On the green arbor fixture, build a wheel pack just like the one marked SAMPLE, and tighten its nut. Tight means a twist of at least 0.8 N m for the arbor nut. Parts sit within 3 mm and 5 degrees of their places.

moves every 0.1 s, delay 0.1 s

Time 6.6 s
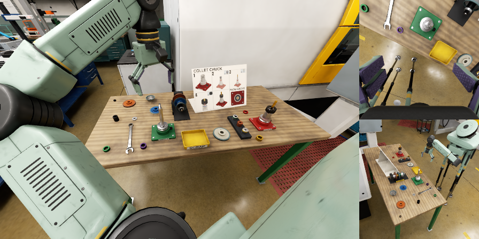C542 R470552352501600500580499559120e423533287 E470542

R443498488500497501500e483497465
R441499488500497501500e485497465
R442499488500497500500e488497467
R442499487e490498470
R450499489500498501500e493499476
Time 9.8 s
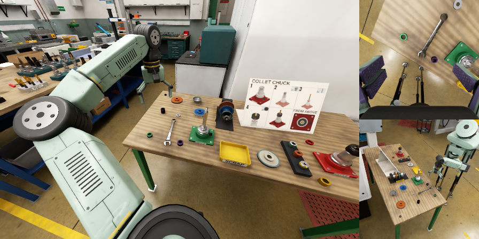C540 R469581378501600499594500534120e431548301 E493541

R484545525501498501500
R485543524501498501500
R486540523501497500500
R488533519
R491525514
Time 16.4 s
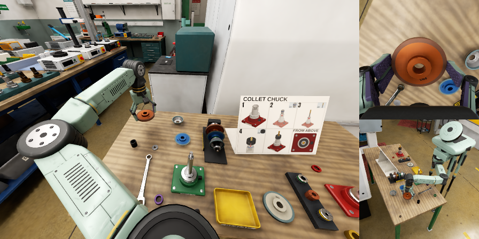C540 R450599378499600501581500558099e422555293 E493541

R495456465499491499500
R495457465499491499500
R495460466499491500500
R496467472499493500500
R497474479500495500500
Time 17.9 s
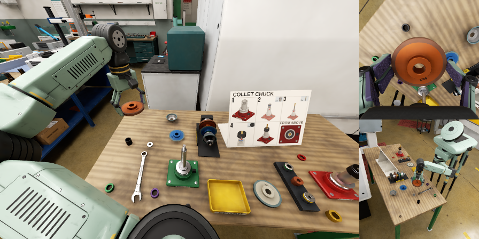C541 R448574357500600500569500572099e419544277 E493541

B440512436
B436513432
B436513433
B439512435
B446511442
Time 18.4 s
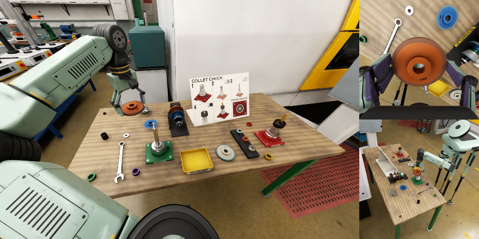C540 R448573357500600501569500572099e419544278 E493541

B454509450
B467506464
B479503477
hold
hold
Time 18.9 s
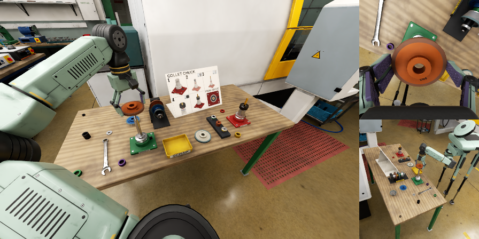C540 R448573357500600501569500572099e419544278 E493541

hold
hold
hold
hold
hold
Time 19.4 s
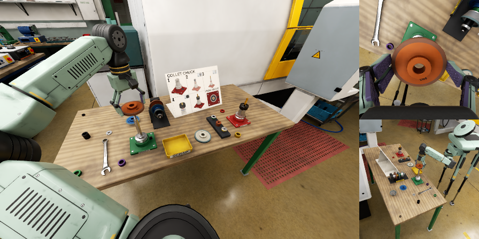C540 R448574357500600500569500572099e419544277 E493541

R497504500
R495508500
R496511500
R498509500
R500505499
hold
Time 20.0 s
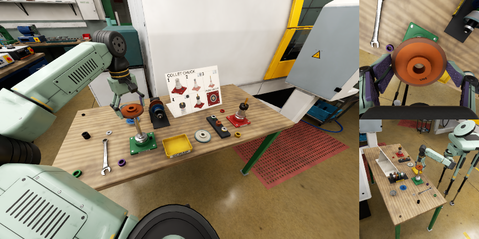C540 R446578357500600500569500572099e417546276 E493541

hold
hold
R501506500
R502514500499500499500
R502518500
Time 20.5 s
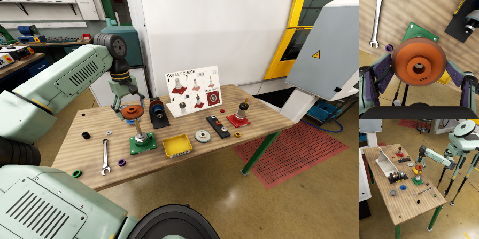C540 R447582357501600500569500572099e417548276 E493541

R501515500
R501509499
hold
R500499500
hold
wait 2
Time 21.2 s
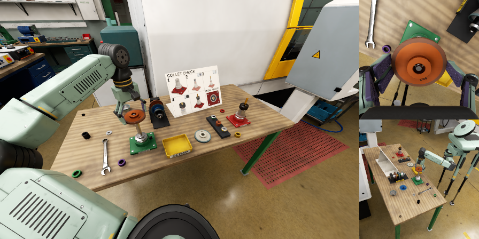C540 R447585357501600499569500572099e416550276 E493541

R500503500501500501500
R500507500
R500512499
R500514499500500501500
R500516500503500503500
R500516500507500507500
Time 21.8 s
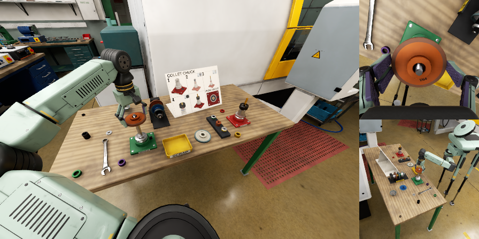C540 R447592357498600501569500572099e415552275 E493541

R499517500510500510500
R500518500512499513500
R499519500513499514500
R499518500513500513500
R499519501513501513500
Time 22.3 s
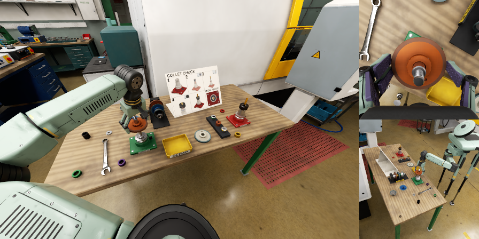C540 R447600357479596519568500573099e412553268 E493541

R499518501512500513500
R499517501510500511500
R499516501507500508500
R500517501504500504500
R499520501
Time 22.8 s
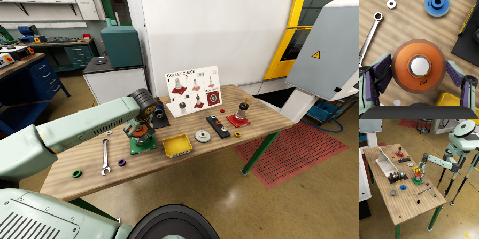C540 R447609357462585536569500572099e412553266 E493541

R499520501
R499516501
R499510501
hold
hold
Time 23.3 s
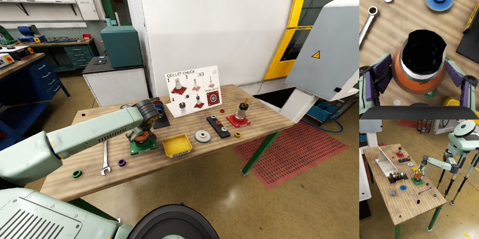C540 R447616357462585537569499573099e411556266 E493541

R500501501500500501515
hold
hold
R500498500499500500500
R500488499
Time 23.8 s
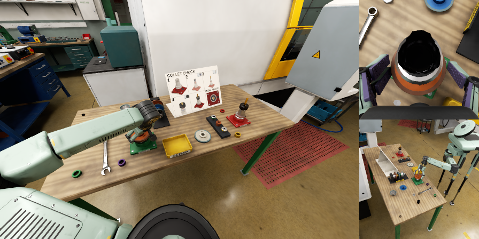C540 R447616357462585537569500573113e411556267 E493541

R500478500499500499500
R499473500496500496500
R499473501492500492500
R499475501488500488500
R500477501487500486500
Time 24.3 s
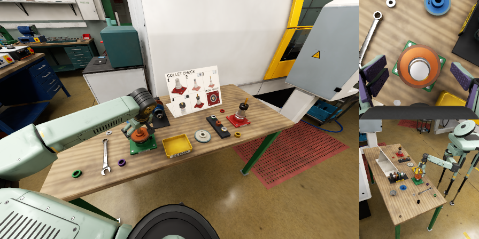C540 R447604357471592527569500572114e412551266 E493541

R501478501486500486500
R500479501486500486500
R500479501486500486500
R499479500488500487500
R500476500491500491500
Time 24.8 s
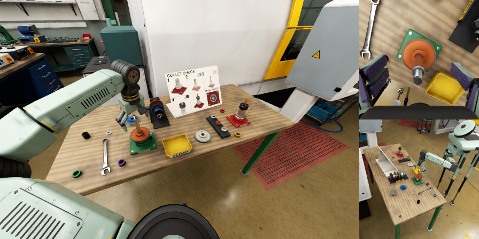C540 R447594357493600506569501572114e415550273 E493541

R500472500495500495500
R501466501
R503463501500499500460
R516471502500498500460
R531483503500497500460
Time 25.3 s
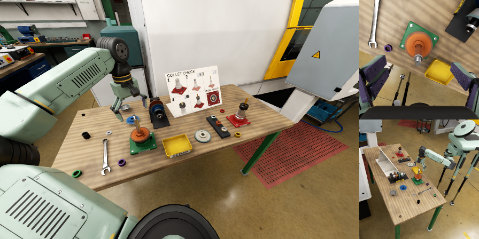C540 R450576358500600500568500573109e419544278 E493541

R545496505500496500460
R554504506500495500460
R557509506500495500461
R556512505500495500500
R555514505500495500500
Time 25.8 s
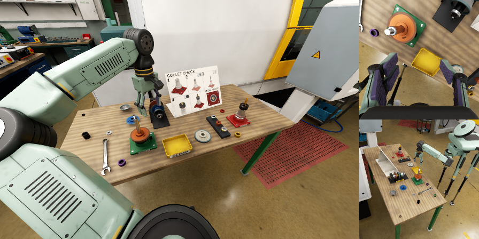C540 R476578360499600500562501578066e426540289 E493541

R555515506500495500500
R555515506500495499500e520504531
R555516505500495499500e521512535
R555518506500495499500
R556518506500495500500
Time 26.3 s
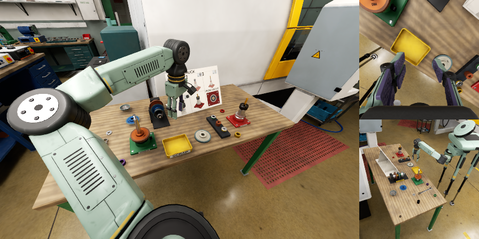C540 R501585362499600499555501583054e438542305 E493541

R556518506501495500500
R554518505501495499500
R552519505501495499500e532512529
R553520506500495499500e535519531
R555521506500495500500e539517529
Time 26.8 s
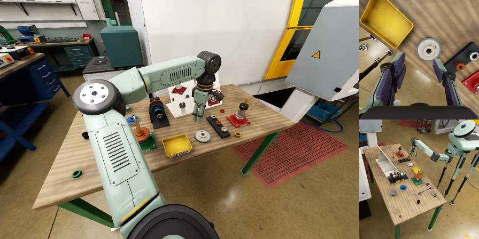C540 R532596366499600499547501588054e455546320 E493541

R554521506501495500500
R553520505501495499500
R554521505501495499500
R552522506501495500500
R553523506501495500500
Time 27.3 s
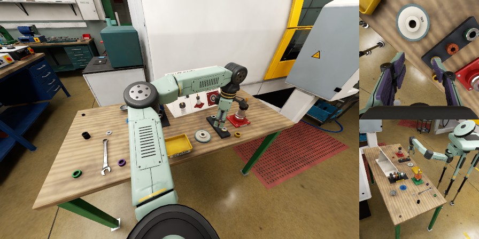C540 R560607368499600499538501592054e478551331 E493541

R553524506501495499500
R552525506500495499500
R546525505500495499500
R539525505501496499500
R525522503
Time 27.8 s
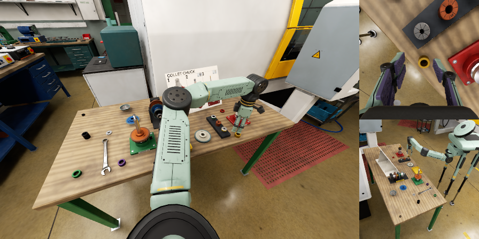C540 R583618370499600499531502595054e502559335 E493541

R509518502501499500500
R500511502
hold
hold
R500499500
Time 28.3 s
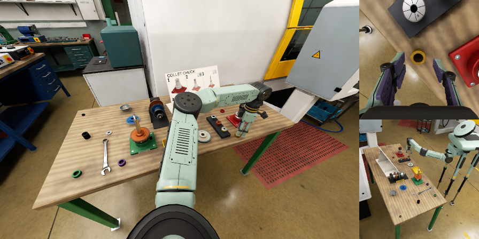C540 R587625371499600499529501596054e504561335 E493541

hold
hold
hold
R499500501
hold
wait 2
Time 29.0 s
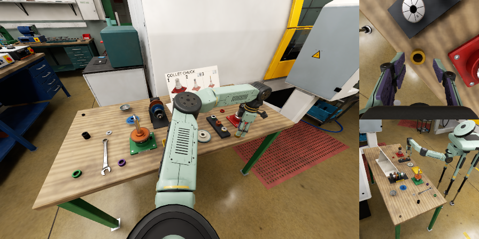C540 R587625371499600500530501596054e504561335 E493541

R499505498500500499491
R498509497
R498511498501500499500
R500509500501500500481
R500507500500500500500
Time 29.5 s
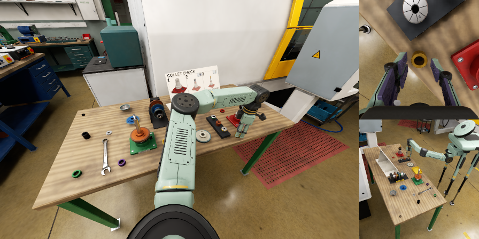C540 R586628370500600501529499596042e502563336 E493541

hold
hold
hold
hold
R500499500500500500495
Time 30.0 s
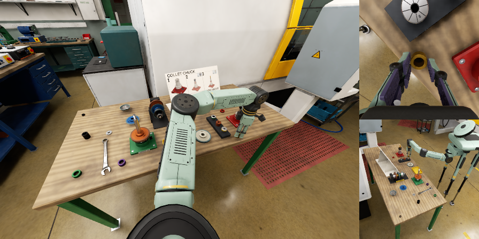C540 R586629370500600500529500596032e502563336 E493541

R500491500
R499481499500501500500
R496471496500506500500
R491468493500512500500
R487467490500516500500
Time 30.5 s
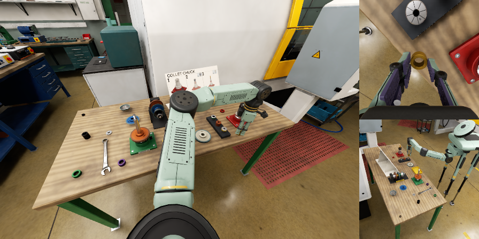C540 R585619369501600500537499593032e500558335 E493541

R485467489500518500500
R484469487500518500500
R484470487499518501500
R483471487499519501500
R484472487499519501500
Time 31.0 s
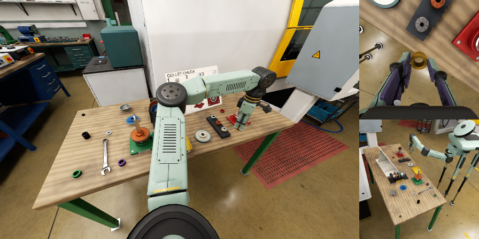C540 R576603363501600500565499576032e491551333 E493541

R484473487500519500500
R484474487500517500500
R487479489500514500500
R491485492499510501500
R495492497499506501500
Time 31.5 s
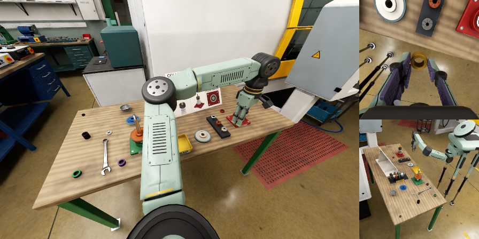C540 R569591356500600500584500554032e484546330 E493541

R498497499
R500500500500500500500
hold
R500500500 B501500501
B503504508
B507511522
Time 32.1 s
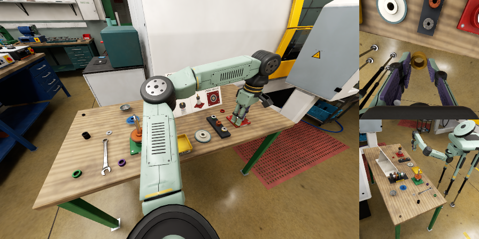C540 R569591356500600500584500554032e483546330 E493541

B511520538
B516527551
B519534563
B521537570
B520538572
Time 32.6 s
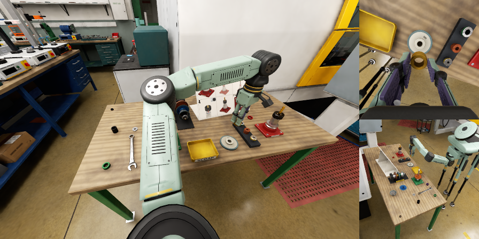C541 R569591356500600500584500554032e484546330 E493541

B520538572
B519535566
B517531559
B514524546
B509516531
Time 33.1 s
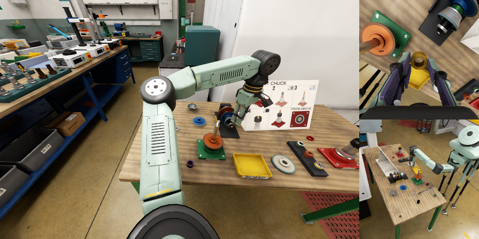C541 R569591356501600500584499554032e484546330 E493541

B505508515
hold
hold
hold
hold
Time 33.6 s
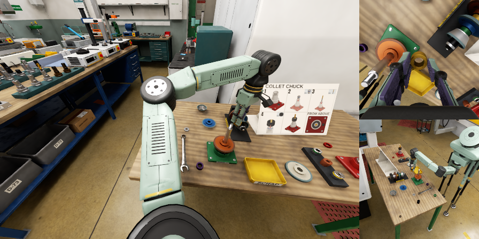C540 R569591356500600500584500554032e484546330 E493541

hold
hold
hold
R499491499
R496482496
R490470490500499500500
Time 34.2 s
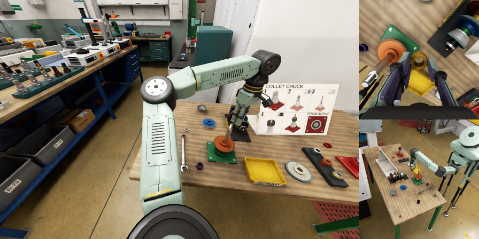C541 R568587356500600500584500554032e483544329 E493541

R483466484500498500500
R477464478500498500500
R474468474499498500500
R474477474499498501500
R477489477
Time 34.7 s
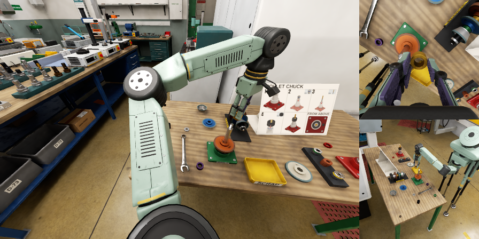C540 R558572346501600501582499557032e473536323 E493541

R484502485
R493510493
R498510499
R500504500500499500500
hold
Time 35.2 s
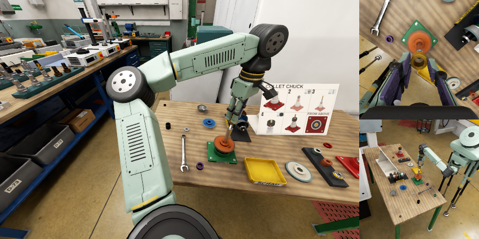C541 R553573341500600500582500557032e468537322 E493541

hold
hold
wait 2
R501501499
hold
hold
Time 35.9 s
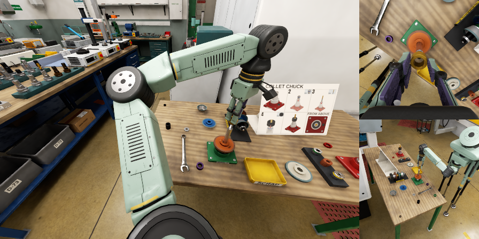C540 R553574341500600500582500558032e468537322 E493541

hold
R500509501
R500518501
R500522501
R500520500
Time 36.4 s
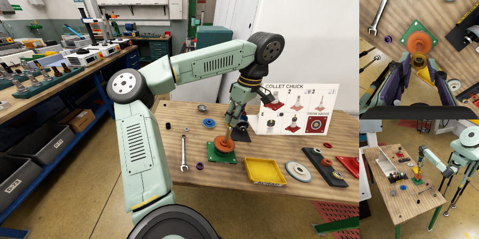C540 R553579341500600500582500558032e467540323 E493541

R500519500
R500520500
R500527500
R500535500
R500538500
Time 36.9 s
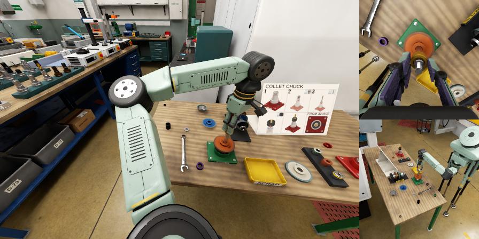C540 R553592341500600500582500558032e465545325 E493541

R500537500
R500530500
R500520500
R500509500
R499503500
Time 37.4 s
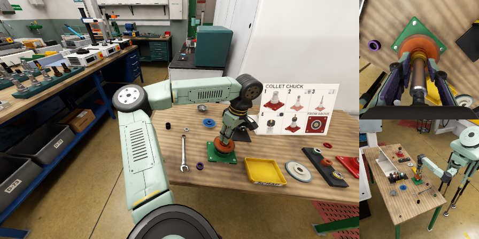C540 R553605341500600500582500558032e464551327 E493541

hold
hold
R500500500500500500515
hold
hold
R500498500
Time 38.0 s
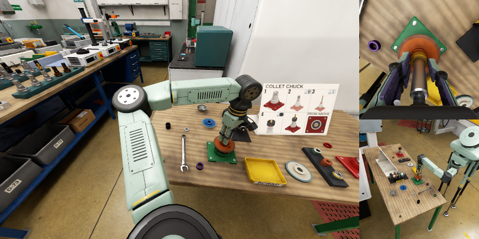C540 R553605341500600500582500558040e464551327 E493541

R500488500
R500476500
R500461500
R500450500
R500446500
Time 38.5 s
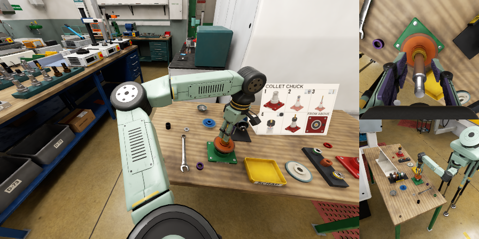C540 R553594341500600500582500558047e465545325 E493541

R500448502499500500515
R499463511
R498479522
R497499537
R496515546
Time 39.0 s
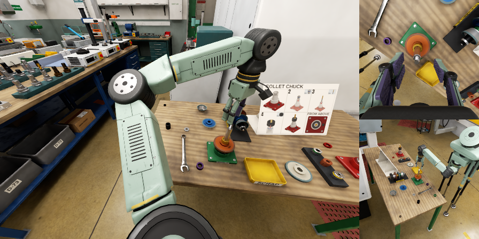C540 R553574347501600499582500558063e470540324 E493541

R496526550
R496531549
R496534548
R496536547
R496538545
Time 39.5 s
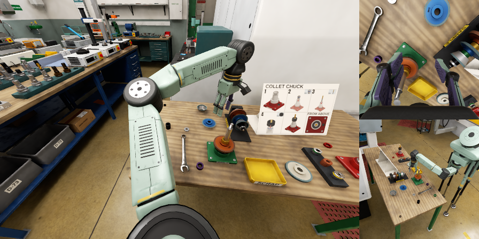C540 R550590374500600498582501558062e475549330 E493541

R496541543
R497543541
R497545538
R497547533
R498547526
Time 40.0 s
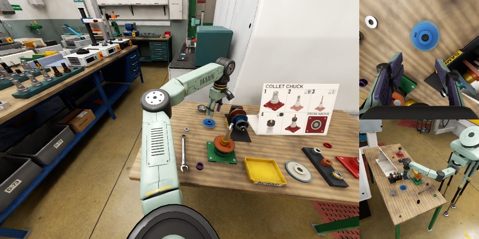C540 R549609393500600498582501558063e482561335 E493541

R499540515
R500529506
R500515501
R500505500
hold
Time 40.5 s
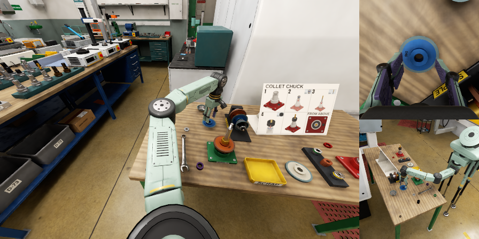C540 R548624398500600499582500558063e483568336 E493541

R500501500
R500502500500500500491
R500507500501500500500
R500513499
R499515499
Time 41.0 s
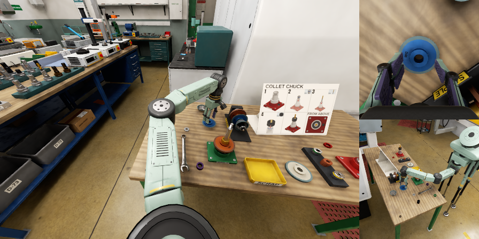C540 R548626398500600500582500558055e482569336 E493541

R499513499500500501484
R500507500
R501503500
hold
hold
